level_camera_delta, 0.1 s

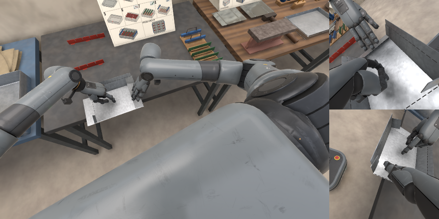R -65 611 379, 41 91 6, -90 41 -11, 29, tips 58 103 74, 33 144 96, 6 153 102, -22 144 97. L -323 635 339, -19 98 -8, -91 -20 -36, 0, tips 35 -77 94, 30 -110 121, 6 -41 64, -13 -37 59. Base. Camera 1459, 0 91 42, 100 0 0

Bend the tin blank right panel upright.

R499505501499500498502i500501498m500504492r500500500 L495517495496500507500t500500500i499508503m500500500r500500499 B500500500
